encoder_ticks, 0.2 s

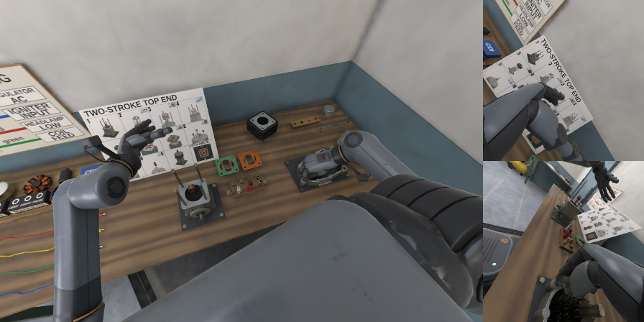R joints -42 42 23 121 88 -71 -74, 281 -412 65, 6 2 -100, 51 86 5, 0, tips 16 47 121, 24 52 125, 6 46 122, -13 42 57. L joints 2 16 -12 119 -147 47 -89, 546 3 296, 37 -92 -10, -84 -38 40, 96, tips 17 13 122, 29 -106 123, 6 -107 125, -18 -107 121. Torso joints 717. Base. Camera 108 -29 679, 49 -27 -83, -48 -88 0
1570,2526,2311,3424,3048,1245,1211,0,16,47,121,24,52,125,6,46,122,-13,42,57,2073,2228,1909,3401,374,2579,1041,96,17,13,122,29,-106,123,6,-107,125,-18,-107,121,717,0,0,2048

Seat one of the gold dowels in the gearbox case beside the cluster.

1587,2527,2292,3385,3047,1245,1193,0,26,88,88,22,23,108,6,24,106,-13,42,57,2082,2222,1907,3397,367,2586,1044,96,17,13,122,29,-106,124,6,-107,125,-18,-107,121,715,0,0,2048
